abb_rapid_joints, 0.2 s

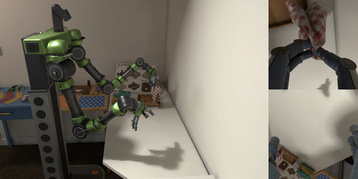R joints 19 9 124 49 -87 152, 545 -233 207, 24 35 -91, -80 -45 -39, 126, tips 0 -75 145, 12 74 147, -12 74 146. L joints 18 29 99 32 -77 150, 697 332 221, 30 -10 -95, 89 -33 32, 0, tips 0 5 142, 12 -6 144, -12 -7 144. Torso joints 583. Base. Camera 427 -1431 914, 5 92 -38, 100 -5 0
T_ROB_R: MoveAbsJ [19.3,8.8,123.7,49.5,-87.1,152.3], vmax, fine, tool0;
T_ROB_R: g_MoveTo 126.1;
T_ROB_R: Set_thumb [0.0,-75.0,145.4];
T_ROB_R: Set_index [11.5,73.9,146.6];
T_ROB_R: Set_middle [-11.5,73.7,146.5];
T_ROB_L: MoveAbsJ [17.9,28.7,98.7,32.1,-77.0,149.6], vmax, fine, tool0;
T_ROB_L: g_MoveTo 0.0;
T_ROB_L: Set_thumb [0.0,5.5,141.9];
T_ROB_L: Set_index [11.5,-5.8,143.9];
T_ROB_L: Set_middle [-11.5,-6.7,144.0];
Set_torso [582.8];
Set_base [0.0,0.0,0.0];

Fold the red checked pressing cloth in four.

T_ROB_R: MoveAbsJ [20.4,8.9,123.5,50.0,-88.2,151.2], vmax, fine, tool0;
T_ROB_R: g_MoveTo 125.6;
T_ROB_R: Set_thumb [0.0,-75.0,145.5];
T_ROB_R: Set_index [11.5,73.8,146.6];
T_ROB_R: Set_middle [-11.5,72.7,146.6];
T_ROB_L: MoveAbsJ [14.0,27.3,100.6,31.2,-76.1,151.4], vmax, fine, tool0;
T_ROB_L: Set_thumb [0.0,-14.3,130.3];
T_ROB_L: Set_index [11.5,9.7,135.8];
T_ROB_L: Set_middle [-11.5,8.9,136.0];
